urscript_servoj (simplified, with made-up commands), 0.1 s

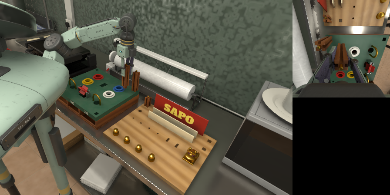R joints -16 117 64 91 -120 -112 31, 583 -269 221, 0 -1 -100, -88 47 0, 27. Torso joints 616. Base. Camera -261 -468 704, 80 7 -59, 17 -98 11
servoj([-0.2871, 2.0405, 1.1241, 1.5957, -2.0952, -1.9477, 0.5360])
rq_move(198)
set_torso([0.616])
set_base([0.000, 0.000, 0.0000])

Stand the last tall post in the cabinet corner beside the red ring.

servoj([-0.3833, 2.0095, 1.0929, 1.5852, -2.0657, -1.9930, 0.6386])
rq_move(219)
